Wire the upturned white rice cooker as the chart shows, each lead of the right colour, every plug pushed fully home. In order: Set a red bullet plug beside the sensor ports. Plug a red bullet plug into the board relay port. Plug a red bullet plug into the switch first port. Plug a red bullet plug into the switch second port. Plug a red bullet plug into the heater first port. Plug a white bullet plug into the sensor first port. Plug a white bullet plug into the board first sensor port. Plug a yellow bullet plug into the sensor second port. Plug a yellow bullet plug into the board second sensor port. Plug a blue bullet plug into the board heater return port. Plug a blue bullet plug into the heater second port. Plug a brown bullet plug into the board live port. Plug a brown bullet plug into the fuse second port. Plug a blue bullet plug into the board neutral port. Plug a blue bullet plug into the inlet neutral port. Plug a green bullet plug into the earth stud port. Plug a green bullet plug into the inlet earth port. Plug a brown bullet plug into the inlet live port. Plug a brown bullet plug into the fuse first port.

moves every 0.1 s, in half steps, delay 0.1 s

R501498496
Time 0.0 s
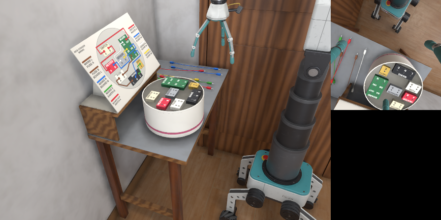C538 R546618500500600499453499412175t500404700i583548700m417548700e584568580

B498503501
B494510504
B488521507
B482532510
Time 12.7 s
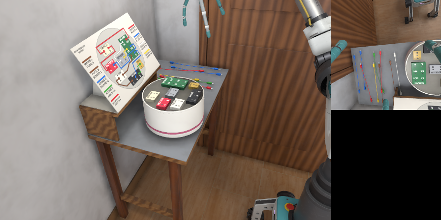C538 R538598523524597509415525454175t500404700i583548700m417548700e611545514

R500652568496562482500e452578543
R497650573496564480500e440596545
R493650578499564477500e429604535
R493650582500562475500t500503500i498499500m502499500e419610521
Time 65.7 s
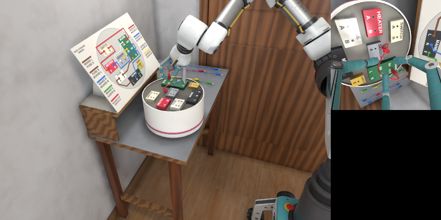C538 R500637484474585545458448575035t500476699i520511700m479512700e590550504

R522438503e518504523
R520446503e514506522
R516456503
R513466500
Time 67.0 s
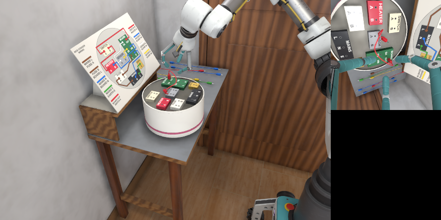C538 R504624485477586546446449567053t500467699i528516700m472516700e594549507

R472508482528416436500e444520460
R472506484527410433500e446520459
R473506485526410431500
R477508486522410427500
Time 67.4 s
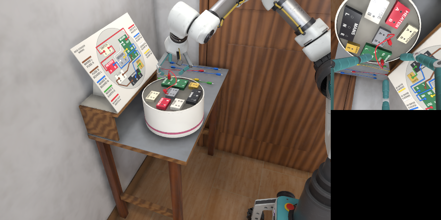C538 R500625484485585550408469525068t500460699i535520700m465520700e585552500

R479510487520410427500
R479512487517410425500e449534464
R481510487515410425500e453532463
R483510488511412424500e455528457
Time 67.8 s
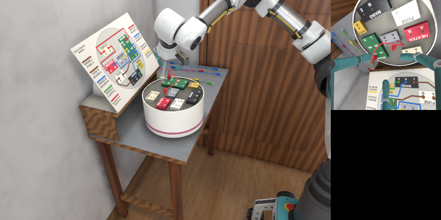C538 R496627483494584553404510474068t500460699i535520700m465520700e577556494

R485510489509412423500e463514447
R484510490507412422500e461518447
R482510490503412421500e462518443
R480512489502414420500e459524440
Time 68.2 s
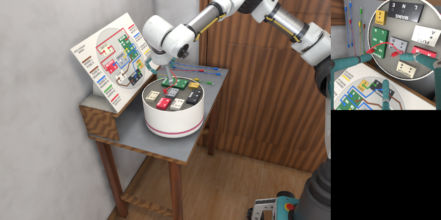C538 R494628482503582557435544438068t500460699i535520700m465520700e571559486

R480514489498416419500e460532444
R480516489496416418500e455544447
R480518489494416418500e458542442
R479522489492418417500e458548437
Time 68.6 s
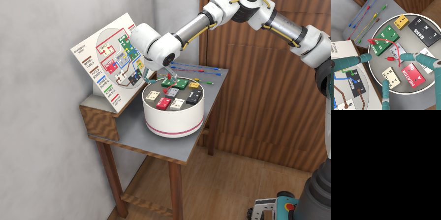C538 R490631480514579560504560420068t500460699i535520700m465520700e564563477

R479520487491426425500e460550442
R479520487490438435500e460556449
R479522489492458455500
R479522489496474473500
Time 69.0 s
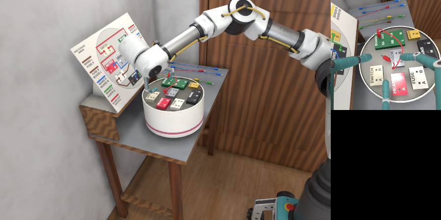C538 R486635479521575562558542430068t500460699i535520700m465520700e558570468

hold
R496504494
hold
R501500496500500500500
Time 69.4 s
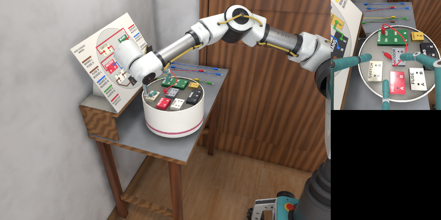C538 R484637478523574563566536434068t500460699i535520700m465520700e555576464

hold
R503498497
R501504503497502497500t500505500i495497500m505497500
R501516511493502489500t500511500i490494500m510495500
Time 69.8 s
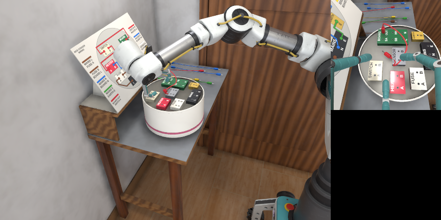C538 R484637478523574563566536434068t500460699i535520700m465520700e555576464

R504530520492502487500t500512500i489494500m511494500
R511542529t500512500i489494500m511494500
R519544538497502495500t500512500i490494500m510494500
R524548542t500504499i495497498m505497498
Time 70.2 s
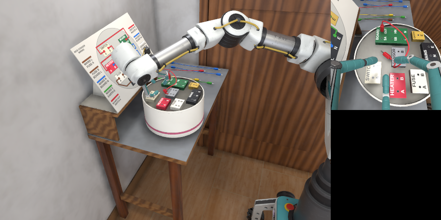C538 R484643481528575560567529432037t500475699i521513700m479512700e554580465

R521546539t500501500i499499500m501499500e503510541
R518542534t500501500i499500500m501500500
R516532527t500506499i494496499m506496499
R514526522t500501500i499499500m501499500
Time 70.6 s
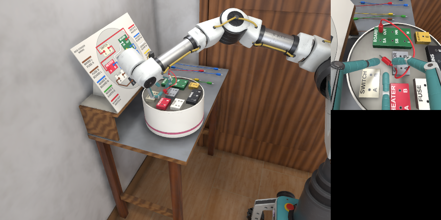C538 R488651488529575560567529432028t500480699i517510699m483510699e555581473

R511520516t500500501i500499500m500499500
R508516513t500503499i496498499m504498499
R506512508t500501500i499500500m501500500
R505508504t500504501i497499501m503499501
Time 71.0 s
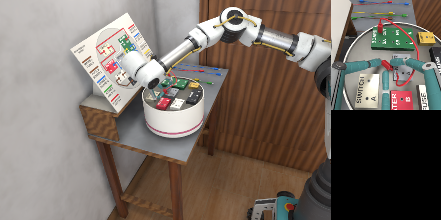C538 R489654491529575559567529432018t500484698i513507698m487507698e556581477

R504506501t500502501i498499501m502499501
Rt500505500
Rt500502500i499499500m501500500
R503500499t500505498i494497498m505497498
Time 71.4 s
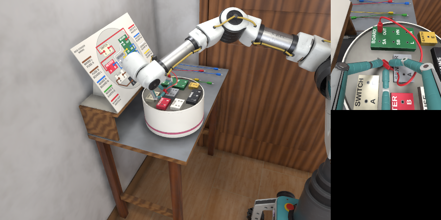C538 R489656492529575559567529432014t500487699i512507699m488507699e556582478

Rt500508497i489494496m511494496
Rt500509497i487493495m513493495
R503496499t500506498
R503494497t500503499i487494495
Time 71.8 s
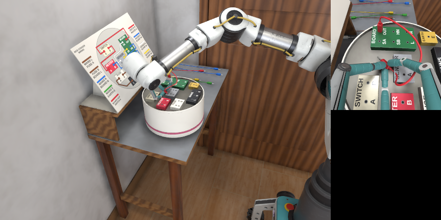C538 R489656492529575559567529432006t500494697i511504699m490503698e556582478

R503482499m512497496
R503468499
R503446499i486496495m513498496e502482488
R503430497e505474485
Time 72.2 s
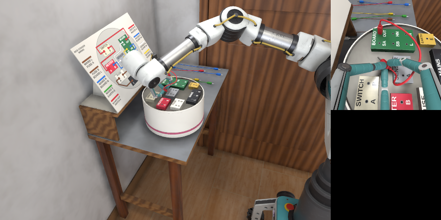C538 R490653492529575559567529432005t500495697i511503699m490502698e556581478

R502434494
R504456493m513499495
hold
Ri486497494
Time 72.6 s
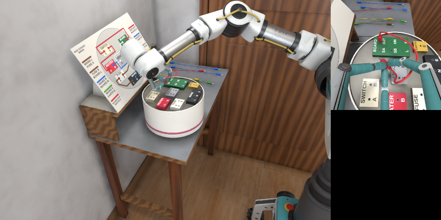C538 R490644492528575559567529431005t500495697i511503699m490502698e558576477

R501496498
Ri485497495
Rm514499496
R501494498i485496494m515499495
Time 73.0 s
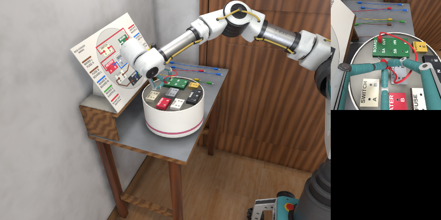C538 R490644492529575559567529431005t500495697i510504698m490503698e558576477

R500476500t500502499i484496494
R498456499503502503500i483496494m516498495
R497442501508514520500
R498440499516532541500t500501500
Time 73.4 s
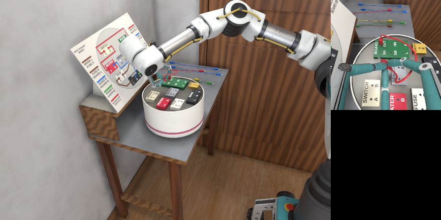C538 R489640492528575560566530431004t500496696i510504698m490503698e558575476

R500450500519548561500m517498494e527452509
R500462500521558575500t500505499i485493495m514494495
R502470501521562581500
R503476499518566584500i484493494m515494494
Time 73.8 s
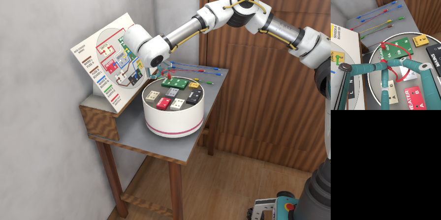C538 R488632493518576562532555423004t500496696i510504699m490503698e562567478

R503478497514566585500t500505499i484493494e531456515
R502478494509566585500
R501480492507566587500t500505498m516494494
R499484491504566588500m515494495
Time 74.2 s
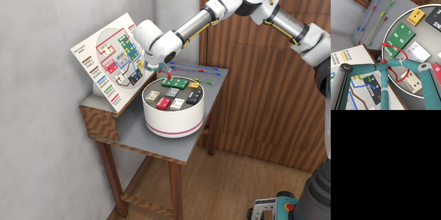C538 R488628493505576564473563427003t500497697i510503699m490502698e568559481

R498488489500566589500t500503499i486494495m514495496e527468507
R496492486496566587500
R499496485492564588500i486495495e520486522
R497500484490564587500t500502500i488496496m512497496e514500532
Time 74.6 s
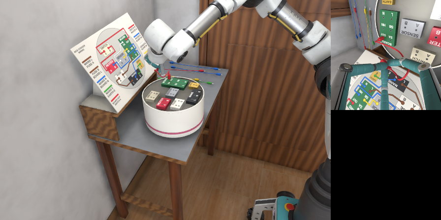C538 R487627492491575566423536448003t500497697i510503699m490502699e574553482

R497504484485562588500t500501500i490497497m510498497
R497502484483558583500t500499501i492498498m508499498
R498500487486542561500t500498501i493499498m507500498
Ri494499498m506500498
